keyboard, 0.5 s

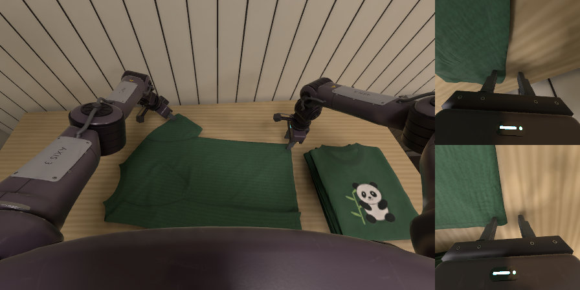R 308 671 432, 0 100 0, 11 0 99, 47. L -228 669 581, 27 92 29, -75 1 66, 45. Base. Head 0 58. Camera 686, 0 85 53, 100 0 0

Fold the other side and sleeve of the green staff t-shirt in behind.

R> a1 f1 s1 x9 L> x7
